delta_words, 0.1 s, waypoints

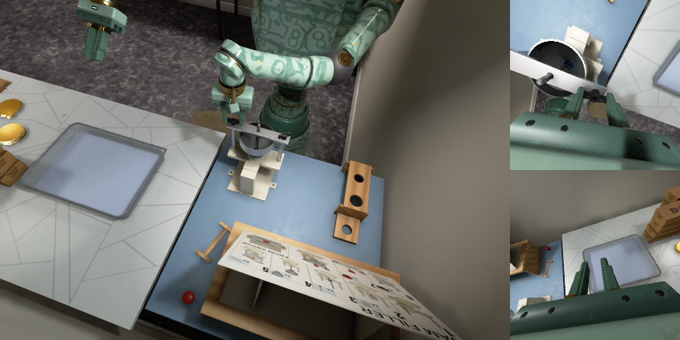R -403 440 612, -29 65 -71, -92 1 38, 22. L -36 600 546, 0 100 0, -99 0 13, 39. Base. Camera 875, 4 85 52, 100 -5 0

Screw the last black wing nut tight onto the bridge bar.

R right 1 up 1 tipaway 0 L right 1 up 1 near 1 cw 49 tipright 1 close 38 B500500500
